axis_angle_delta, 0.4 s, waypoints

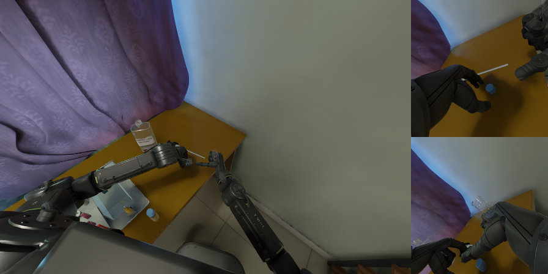R 478 116 869, 26 96 -8, 97 -25 5, 29, tips 13 -12 103, 17 31 56, 5 30 55, -9 27 50, -20 33 46. L 454 207 816, -1 -11 -99, -98 -19 3, 38, tips 13 -14 104, 20 -64 106, 5 -65 105, -8 -34 56, -17 -33 50. Base. Head 14 49. Camera 129 21 1398, 64 16 -75, 25 -97 0

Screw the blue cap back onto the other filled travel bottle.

right position: -0.1 0.0 0.0; rotation: -0.34 -0.29 0.90 0.2; gripper: 3.4; thumb: 0.0 0.0 0.0; index: 0.0 0.4 -0.5; middle: 0.0 0.6 -0.4; ring: -0.1 0.4 -0.7; little: 0.4 0.0 0.0
left position: 2.6 -0.7 -0.8; rotation: 0.98 -0.14 -0.17 6.3; gripper: 3.8; thumb: 0.0 0.0 0.0; index: 0.0 0.0 0.0; middle: 0.0 0.0 0.0; ring: 0.0 0.0 0.0; little: -0.1 0.0 -0.1
base: 0.0 0.0 0.0
head: -0.2 0.0
